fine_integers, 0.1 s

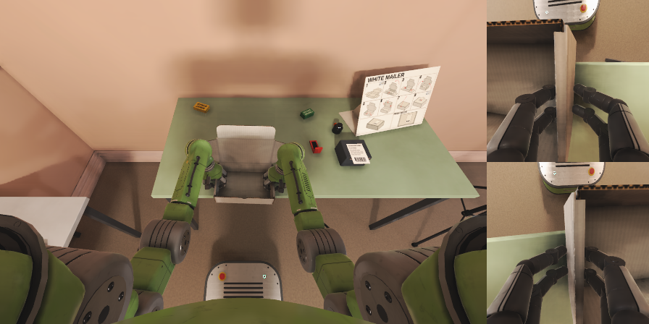R 483 -134 25, 1 12 -99, 6 99 12, 8, tips 18 -8 146, 18 16 146, -18 17 145, -18 -7 145. L 495 113 28, 0 -17 -99, 4 98 -17, 8, tips 19 15 144, 18 -8 144, -18 -8 144, -18 14 144. Base. Head 0 57. Camera 101 -1 817, 54 0 -84, 0 -100 0
48252,-13422,2542,881,31302,1921,843,1840,-841,14578,1842,1602,14573,-1842,1683,14549,-1842,-718,14497,49455,11326,2805,633,31287,-2681,755,1857,1536,14444,1842,-818,14379,-1842,-817,14364,-1842,1416,14393,0,0,0,-4,9992

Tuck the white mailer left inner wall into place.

48300,-13401,2500,882,31298,1926,1282,1841,-1143,14577,1842,1847,14571,-1842,1931,14546,-1842,-968,14494,49346,11404,2477,660,31329,-2705,755,1858,1650,14535,1842,-658,14369,-1842,-636,14310,-1842,1259,14404,3,-6,2,-5,9988
